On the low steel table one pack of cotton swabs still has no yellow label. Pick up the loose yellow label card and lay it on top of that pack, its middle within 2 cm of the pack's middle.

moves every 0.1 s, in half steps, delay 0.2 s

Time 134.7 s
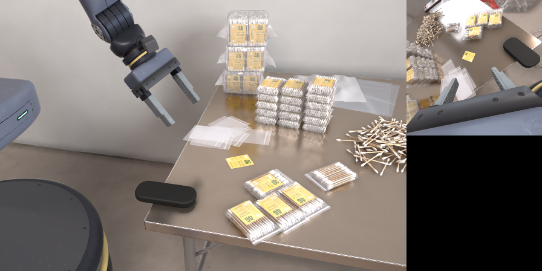C532 R492598427558579481452515414076e434470429

R558526483499464509500
R552524485499466509495
R549524488498466507500
R543522490496464508500
R539520489496464506500
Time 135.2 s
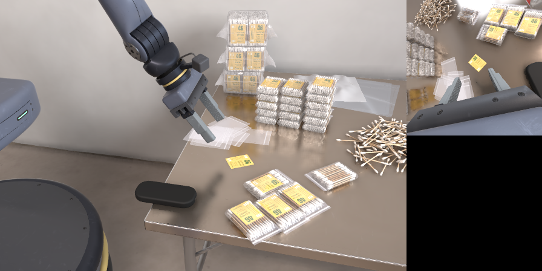C532 R506605424555583497478511403066e444477418

R537520490494466506500
R531520492494466506500
R527516493492466507500
R521516493491470505500
R517512494493474504500
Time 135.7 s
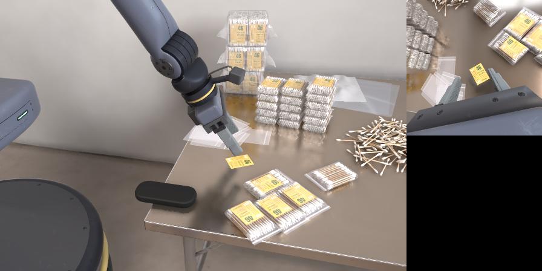C532 R516611421548587509514503401066e450483411

R511508496495480504500
R506504498496488501500
R502502499498494501500
hold
R499498498500498500500
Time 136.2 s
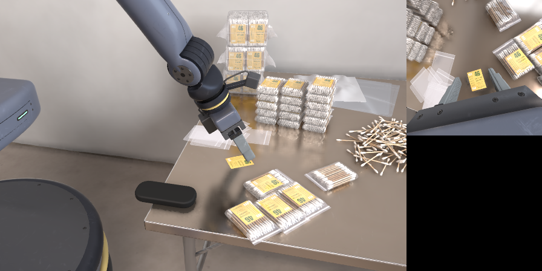C532 R518613421544589512526500404066e452486409

hold
hold
hold
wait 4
R496510499500500500485
R494522502
